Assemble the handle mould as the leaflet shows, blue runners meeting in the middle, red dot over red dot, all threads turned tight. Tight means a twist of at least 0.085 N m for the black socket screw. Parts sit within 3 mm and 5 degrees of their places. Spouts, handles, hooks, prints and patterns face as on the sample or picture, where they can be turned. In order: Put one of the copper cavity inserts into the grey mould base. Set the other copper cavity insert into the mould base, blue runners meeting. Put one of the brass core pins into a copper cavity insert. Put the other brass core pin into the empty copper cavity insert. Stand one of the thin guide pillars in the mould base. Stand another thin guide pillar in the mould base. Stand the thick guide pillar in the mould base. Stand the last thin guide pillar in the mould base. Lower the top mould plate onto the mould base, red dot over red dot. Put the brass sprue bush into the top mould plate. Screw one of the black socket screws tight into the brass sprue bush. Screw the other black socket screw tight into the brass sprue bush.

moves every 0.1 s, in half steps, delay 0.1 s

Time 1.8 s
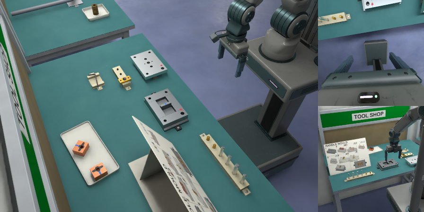C549 R568680459500600500460500592110e622565499

hold
B504500500
B514500500
B527500500
B541500500
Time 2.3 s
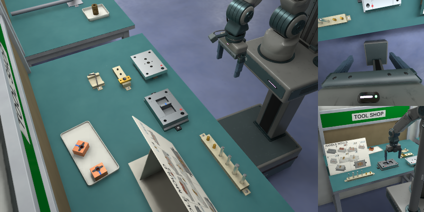C549 R565679458500600500460500592110e620565498

B552500500
B560500500
B564500500
B565500500
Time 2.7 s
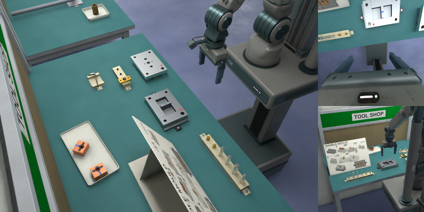C549 R544680449500600500460500592110e602565490

B563500500
B558500500
B551500500
B540500500
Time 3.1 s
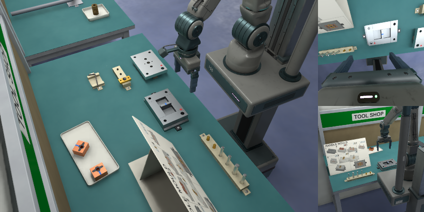C549 R521680438500600500460500592110e578565480

B527500500
B512500500
hold
hold
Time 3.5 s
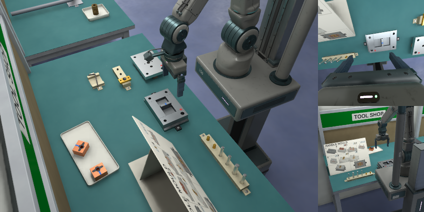C549 R512680434500600500460500592110e567565474

R480510492500484500462 B501500500
R453524477500464500500
R427538465500446500500
R416542460500436500500
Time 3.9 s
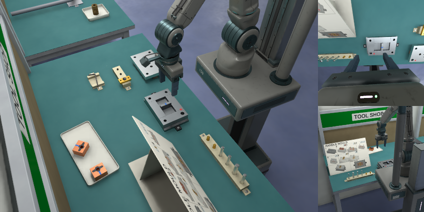C549 R506683432500600500446500584072e561566472

R410544460500430500500
R404546457500428500500
R406548457499428502500
R408546458498428501500
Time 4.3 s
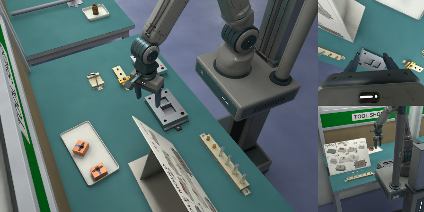C549 R487692423501600501412500547072e541574464

R406546457498428501500
R404546457499428502500
R409546454499430502500
R414544447499432502500
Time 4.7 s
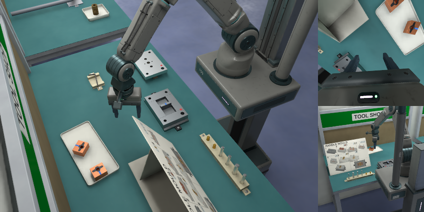C549 R467702414500600501400500497072e522587460

R418544440498440501500
R425544429498448501500
R437542418499458502500
R448538409499468502500
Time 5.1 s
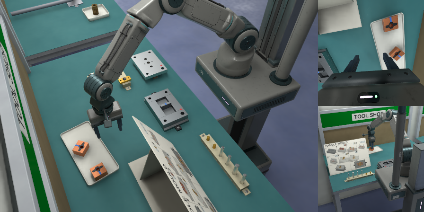C549 R451711401501600500410501457072e507604454

R463534401499480502500
R474532400499490502500
R484528416
R491524439
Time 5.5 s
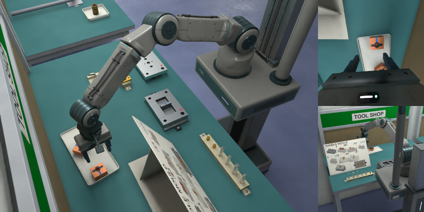C549 R444719381500600500416500445072e501624441

R497512470
hold
hold
hold
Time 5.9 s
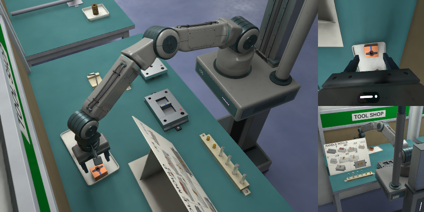C549 R443721376500600500416500446072e501633435

R499518498
R499538496
R501550496
R501542498
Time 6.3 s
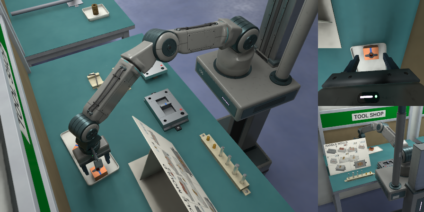C549 R443726375500600500416500446072e501635434

R500524500
R500510500
hold
R500500500500500500460
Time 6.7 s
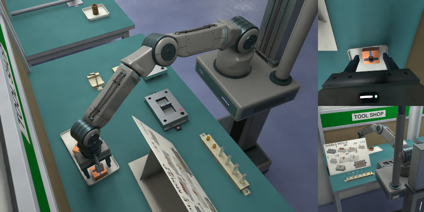C549 R443731375500600500416500446072e500639433

R500498500500500500460
R500498500500500500460
R500500500500500500490
R500500500500500500490
R500498500500500500490
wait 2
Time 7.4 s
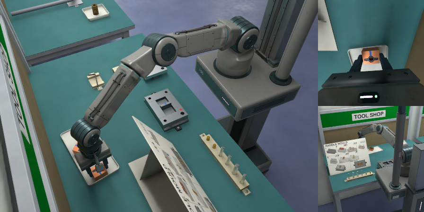C549 R443731375500600500416500446050e500639433

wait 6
R501472502
R502448507
R505428531
R510432557
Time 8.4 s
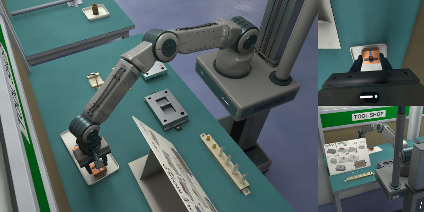C549 R443724376499600500416500446050e501635434

R516452586
R522478601501502498500
R533494606
R541496600500502500500
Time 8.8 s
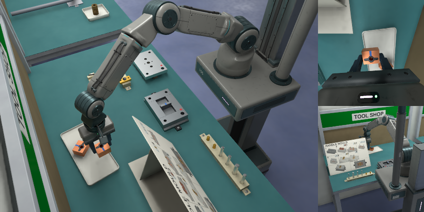C549 R447717394500600500415500447050e502617446

R553496595500502500500
R562496594500504500500
R567498589
R573498585501504498500
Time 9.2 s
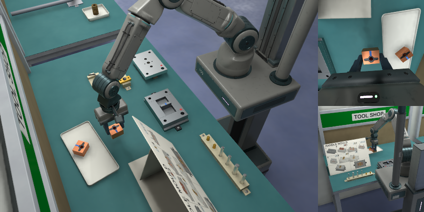C549 R458716414499600499414499448050e506602459

R576498579
R579498578501504498500
R579498578
R579498576502504501500
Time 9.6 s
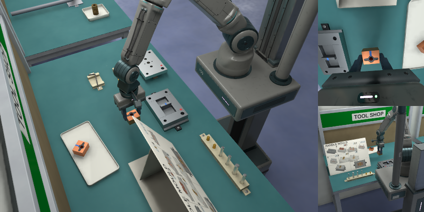C549 R474717430500600499413500451050e514591468

R579498576
R579498578500504500500
R579498578
R576498575501504498500
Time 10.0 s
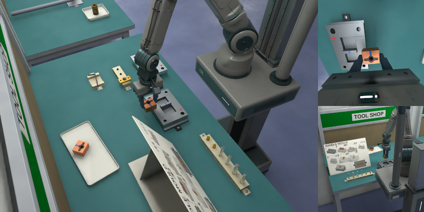C549 R490717446499600499412499453050e523582474

R563498561
R547498545
R524498526
R508498509
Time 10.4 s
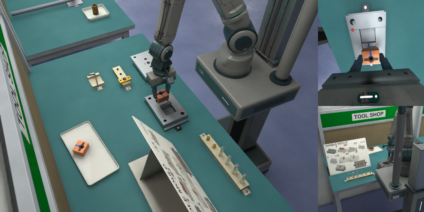C549 R503717458500600499411500454050e530577479

hold
hold
hold
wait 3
R500506500
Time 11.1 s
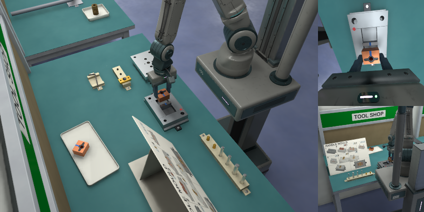C549 R503717458500600500411500454050e531577479

R500512500
R501516498
R501516498
R503514497
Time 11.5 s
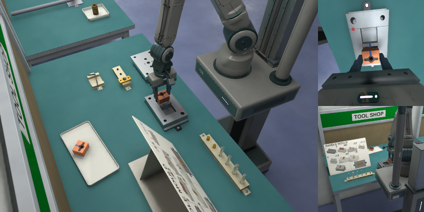C549 R503719458500600500411500454050e529578478

R503512497
R503514497
R502520499
R500524500
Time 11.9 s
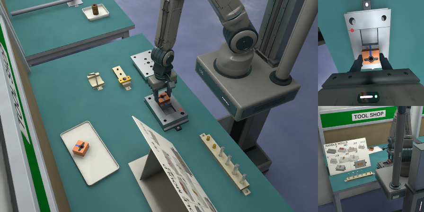C549 R503723457500600500411500454050e526580475

R500528500
R500528500
R500526500
R500528500500502500500
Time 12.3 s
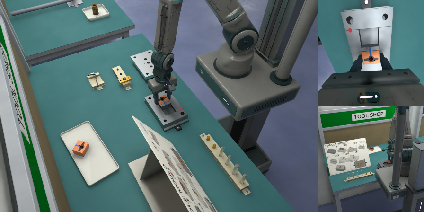C549 R503726457500600500411500454050e523583472

hold
hold
R500512500
R500502500500502500512
R500500500
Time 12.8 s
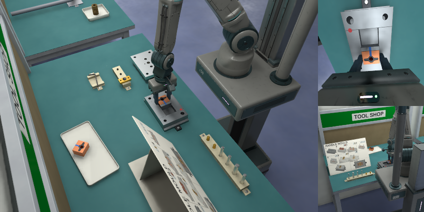C549 R503726457500600500411500454050e523583472

hold
R500498500
hold
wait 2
R493478496500498500500
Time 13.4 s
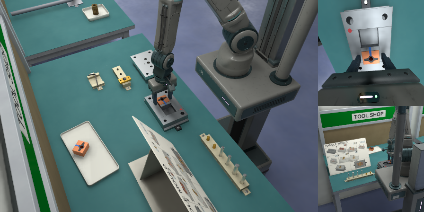C549 R503726457500600500411500455062e523583472

R481460488500494500500
R454462467500486500500
R428480449500480500510
R410494437500476500500
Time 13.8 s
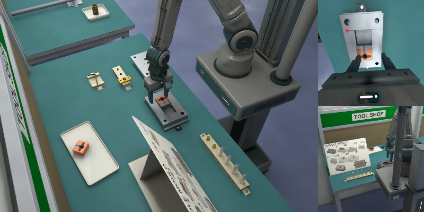C549 R497720453500600500414500449062e525581476

R410500437500476500500
R411500435500476500500
R409500435498476499500
R408500437498476501500
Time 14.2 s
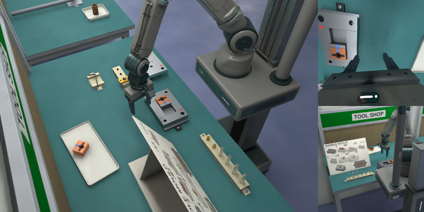C549 R478719440500600500424501435072e516588475

R410502437499476502500
R411502435499474502500
R411502435500474500500
R410500439500476500500
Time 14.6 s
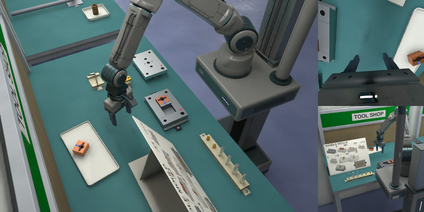C549 R459720426500600500438500422072e506599472

R410500439499476502500
R408500439499476502500
R408500437499476502500
R408502437499476502500
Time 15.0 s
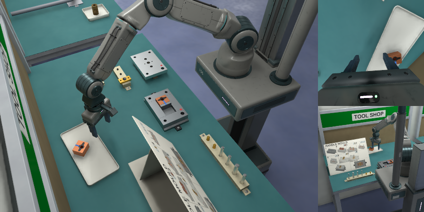C549 R440720414501600500452501412072e497614466

R414502440499476502500
R429506451498480501500
R448508465498486501500
R472506483
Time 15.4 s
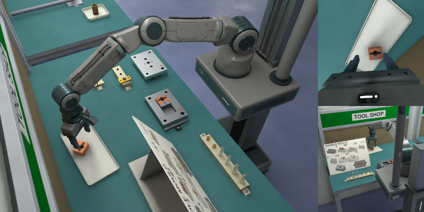C549 R424721402501600500467500406072e492635454

hold
R496498499
hold
hold
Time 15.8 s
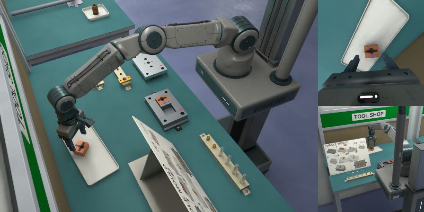C549 R422721401500600499468500405072e491641450

R502520499
R502538499
R501548498502498501500
R501540498
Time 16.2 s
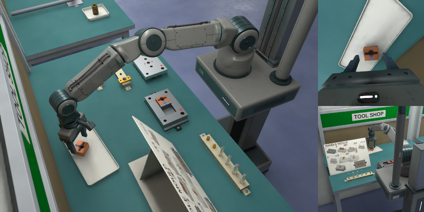C549 R422726401500600500468500405072e491644450

R502526499
hold
hold
R500498500500500500460
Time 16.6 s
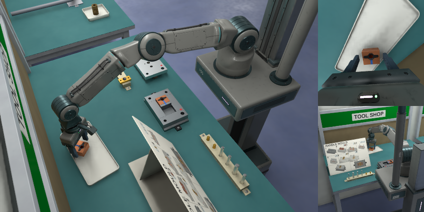C549 R422731400500600500469500405072e491647449

R500500500500500500460
R500500500500500500460
R500500500500500500490
R500500500500500500490
R500500500500500500490
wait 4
R500474500
R506450502500502500500
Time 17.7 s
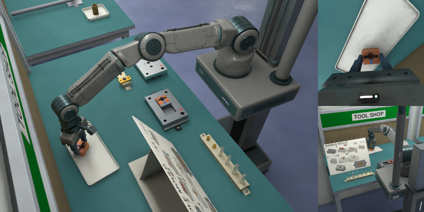C549 R422731400500600500469500405050e491647449

R529430513498508501500
R560432529498516499500
R585450544500522500500
R600476551501524498500
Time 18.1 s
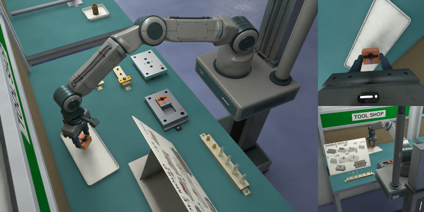C549 R428720403500600499464499407050e492631455

R605492553501526498500
R603496552501526498500
R603498552501526498500e542422534
R603498552501526498500e546430528
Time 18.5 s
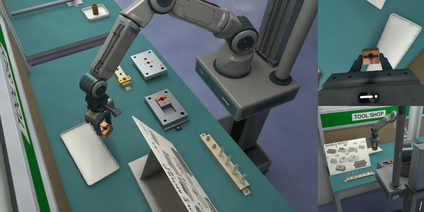C549 R449717414500600499447499415050e500608465

R603498552500526500500e551434519
R603498552500526500500
R604498550502526499500
R604498550501526498500
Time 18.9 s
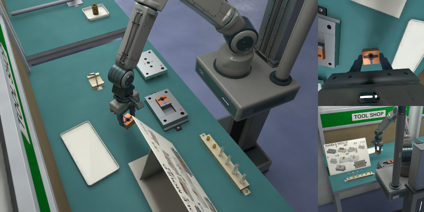C549 R470717424499600499432499426050e511594470

R604498550501526498500
R603498552501526498500
R601498552501526498500
R598498550500524500500
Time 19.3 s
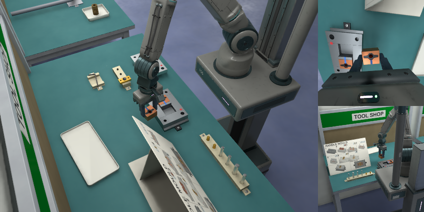C549 R491717435500600499419500441050e522584470

R582498541500520500500
R562498531502514499500
R531500516502508499500
R511500505
